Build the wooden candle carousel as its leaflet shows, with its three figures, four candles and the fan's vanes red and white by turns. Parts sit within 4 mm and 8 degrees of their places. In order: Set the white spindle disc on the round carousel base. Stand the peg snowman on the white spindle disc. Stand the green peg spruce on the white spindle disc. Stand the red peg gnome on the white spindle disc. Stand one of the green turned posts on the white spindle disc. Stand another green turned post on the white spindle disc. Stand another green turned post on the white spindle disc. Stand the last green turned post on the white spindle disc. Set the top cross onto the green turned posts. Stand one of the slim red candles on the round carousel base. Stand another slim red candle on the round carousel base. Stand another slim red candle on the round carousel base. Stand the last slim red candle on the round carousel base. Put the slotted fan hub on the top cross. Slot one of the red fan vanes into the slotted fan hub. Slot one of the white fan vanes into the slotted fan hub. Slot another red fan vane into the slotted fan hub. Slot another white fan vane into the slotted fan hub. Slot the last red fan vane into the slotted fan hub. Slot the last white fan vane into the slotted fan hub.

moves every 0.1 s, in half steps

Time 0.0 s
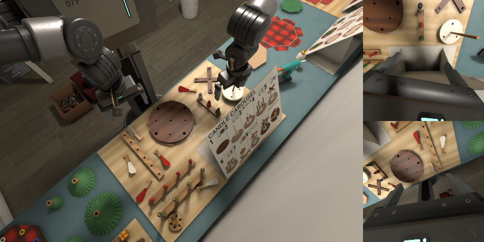C566 R447639324500600500414500450110e404542291 L538662354500600500586500550110e570576401

hold
B499500505
B497500518
L500500503 B495500535
B493500550
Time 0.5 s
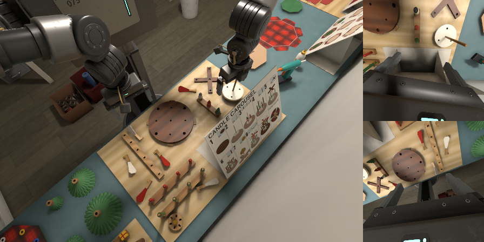C566 R452639327500600501417500444110e409542291 L540662363500600500583500556110e570576410

R505498507 L504500508 B491499561
B490499568
B490499568
B491499562
B492500553
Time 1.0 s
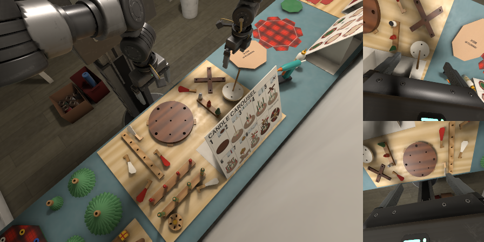C566 R469639344500600500433500426110e436542297 L547662399500600500567500574110e564576450

B494500539
B497500521
R498500496 L500500494
hold
hold
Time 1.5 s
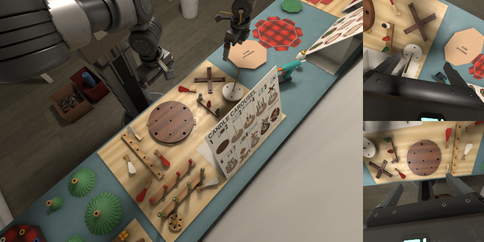C566 R473639347500600500437500422110e444542300 L547662406500600500563500578110e560576462

R498500499
hold
hold
hold
hold
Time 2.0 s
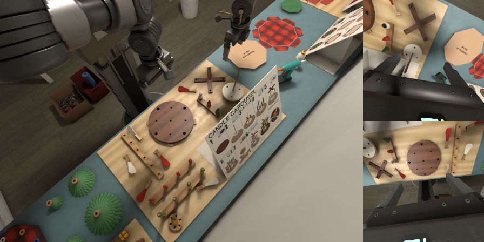C566 R472639347500600500437500422110e443542300 L547662406500600500563500578110e560576462

L508488494500514500497e496482492
L516476487501528498493e496458489
L523472485500538497500e493446486
L521478484500540497490e491448482
L523480483500540497500e491458482
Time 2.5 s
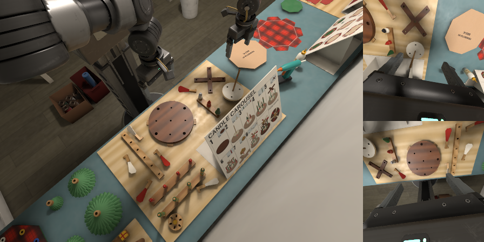C566 R472639347500600500437500422110e443542300 L551657403502600500582499558100e559567459

L524480484500538497497
L523480485500540497500
L524480484501540496496
L521480484503538497500
L523480483501538498496
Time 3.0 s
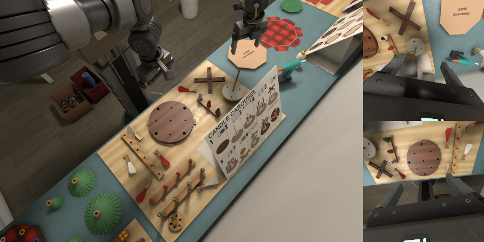C566 R472639347500600500437500422110e443542300 L557652399504600500596496527089e558562456

L523480483500540497500
L524482484500540497497
L523480485500540497500
L523480485501538496496
L521480484501538496500e493478486
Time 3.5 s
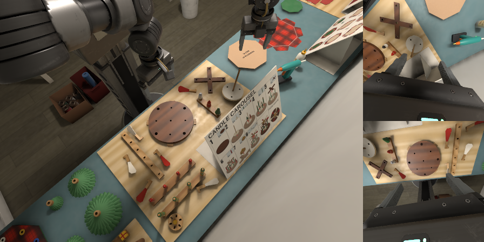C566 R472639347500600500437500422110e443542300 L563647395506600498599494492082e557559454

L523480483503538497497
L523480483501540498500
L523482483500540497496
L524480484501540496500
L523480485503538497496
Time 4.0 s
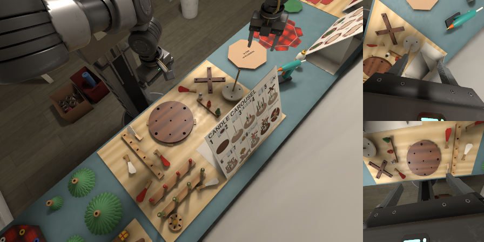C566 R472639347500600500437500422110e443542300 L569642391507600497590492458071e555555450

L521480484503538497500
L521480484501538496497
L524480484501540496500
L524480484503540497496e490482481
L523480483503540497500e488480480
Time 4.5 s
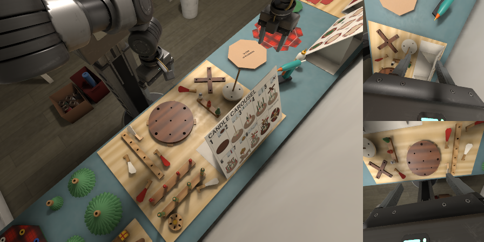C566 R472639347500600500437500422110e443542300 L575637386509600496570491429064e553551446

L523480483503538497497e489482482
L521480484503538497500
L523480485502540494496
L524480484502540494500
L524480484504538495496
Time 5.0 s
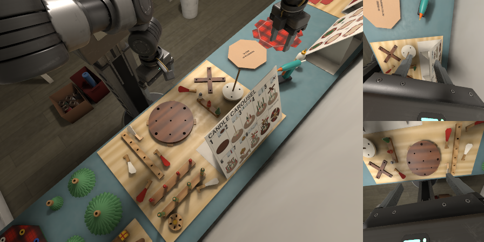C566 R472639347500600500437500422110e443542300 L581632382511599495541491409053e551547441

L523480483504538495500
L523480483504540495497e494498482
L521480484503540497500
L521482484503538497496
L523482485502538494500
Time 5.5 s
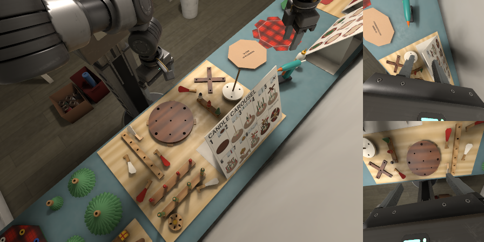C566 R472639347500600500437500422110e443542300 L587627378512599494508493401046e549546436

L524480484502540494497
L523480483504540495500
L523480483504538495496e492502475
L523480483504538495500e494508476
L524480484504538495495e494510476
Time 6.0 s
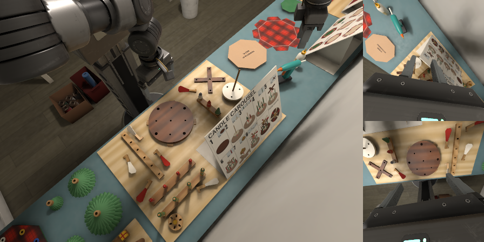C566 R472639347500600500437500422110e443542300 L592623374514599493477496403039e546545430

L524480484504540495500e491506471
L523480483504538495500
L520482486503530497500
L517484486501520496500
L513488490e494510479
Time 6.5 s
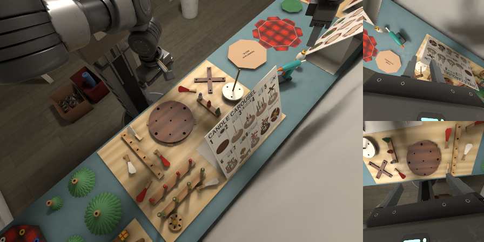C566 R472639347500600500437500422110e443542300 L598618370515599491450500413034e543546422

L508492494e497512482
hold
L500498500500500500500
hold
hold
hold
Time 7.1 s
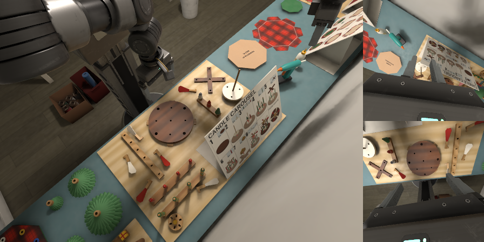C566 R472639347500600500437500422110e443542300 L598617370515598491449500414034e543547420

hold
L475522511502490507500
L449546523504482517500
L433566530506476521500
L429572531506474521500
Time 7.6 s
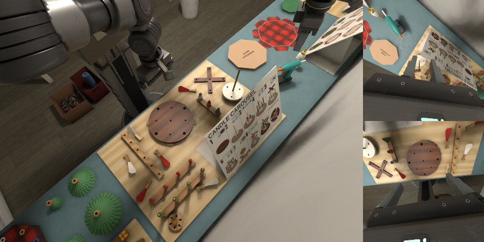C566 R472639347500600500437500422110e443542300 L588627374506600495461498408034e546549425

L426578532506474524500
L424578530506474524500e526534535
L423580529506474524500e523532532
L423576529506474524500
L423576529506474524500
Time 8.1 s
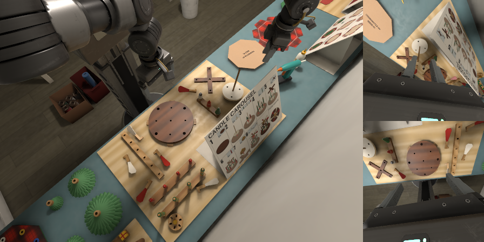C566 R472639347500600500437500422110e443542300 L571645380489599500481497402034e553558435

L427576530506474524500
L437570525504478519500
L449560520504484514500
L468544510502492507500
L482530503
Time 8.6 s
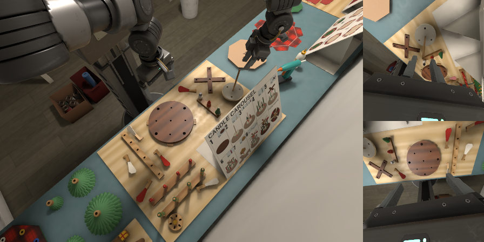C566 R472639347500600500437500422110e443542300 L557662386475597500498500400034e557571441

L493518499
L497510500
L500504500
hold
hold
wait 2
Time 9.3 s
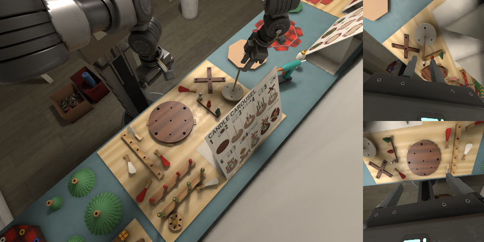C566 R472639347500600500437500422110e443542300 L556664386474597500498500400034e558573441

L493520499
L484542500
L482558500
L484558500
L487546500
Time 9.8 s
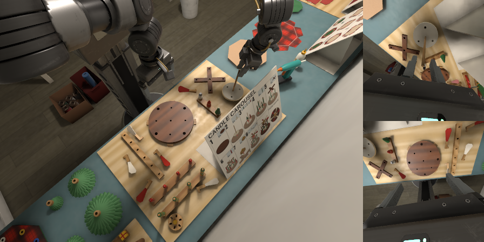C566 R472639347500600500437500422110e443542300 L553674386474597501498500400034e558580440

L490530499
L494514500
hold
hold
L500500500499500502466
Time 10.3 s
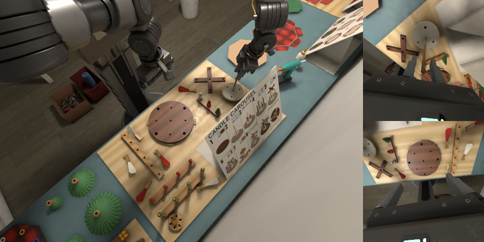C566 R472639347500600500437500422110e443542300 L552678386475597500498500400034e558582440

hold
hold
hold
hold
hold
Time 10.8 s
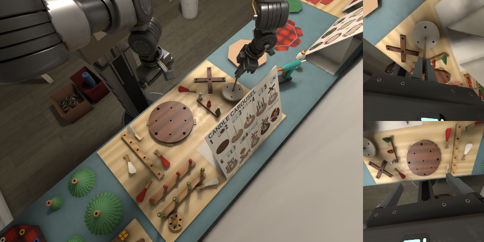C566 R472639347500600500437500422110e443542300 L552678386474597500498499400008e558583440

hold
hold
R490500468500512500500 L498468499e499470502
R482502432500524500500 L493438496e499454507
R474506407500532500500 L467428483
R471512402500536500500 L435440468
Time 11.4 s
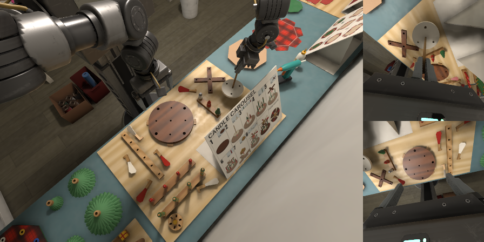C566 R469640334500600500425500434110e435543292 L548667384474597500498499400007e558576441

R470516399500538500500 L416452460503500500500
R475516400500536500500 L410460458502500501500
R475514400498536499500 L407470458
R473514399498538499500e429516460 L406478457
R472514400500538500500 L403486454
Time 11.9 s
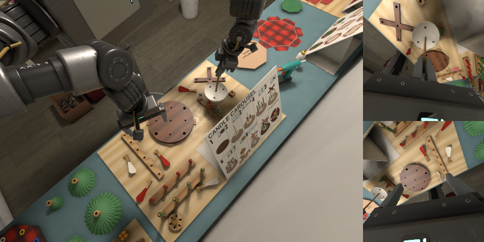C566 R462644308500600501407500462110e417549279 L525659373474597500498500400007e555572431

R472516400500536500500 L401492453
R472516400499528502500 L403498454e472502434
R475514406497522500500 L403500454
R484508439498512499500 L403500454
L403502454
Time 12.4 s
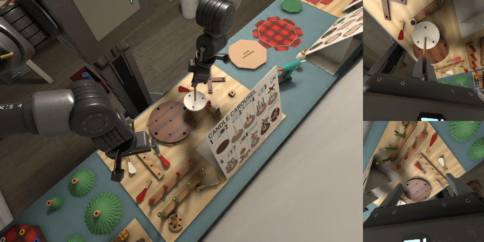C566 R456647287500600501402501481110e402554272 L499659361474597501498500400007e547574414

L404506455
R502498504499500502500 L404510455
R502498501 L406516457
L408520456e440516431
L426528466
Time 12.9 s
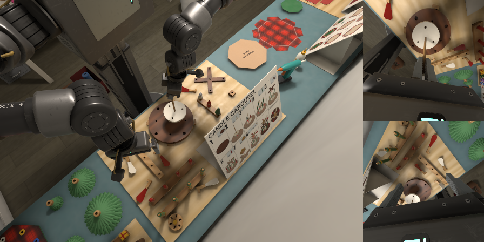C566 R456647287500600500402500481110e402554272 L476663350474596501498500400007e534578395

L447534476
L475534489
L494526498
L504516501
L502510501
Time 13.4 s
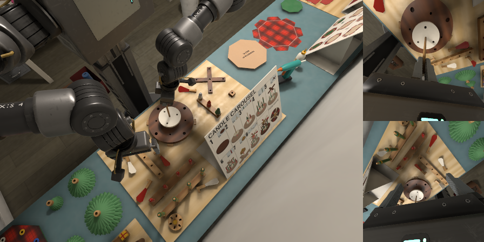C566 R457647287500600500402500481110e402554272 L471670348474596500498500400007e529583390

hold
hold
hold
hold
hold
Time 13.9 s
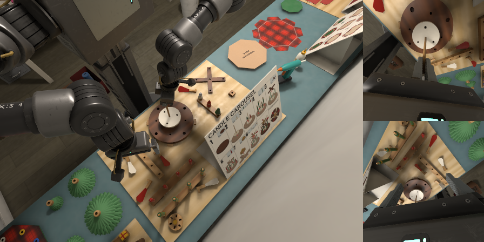C566 R456647287500600500402500481110e402554272 L471670348474596500498500400007e529584390

hold
L500506500
L500514500
L500516500
L502514501
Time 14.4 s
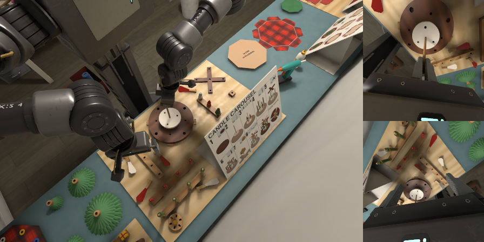C566 R456647287500600500402500481110e402554272 L471672347474596500498500400007e529585390

L502512501
L500512500
L500512500
L499514502
L500514500
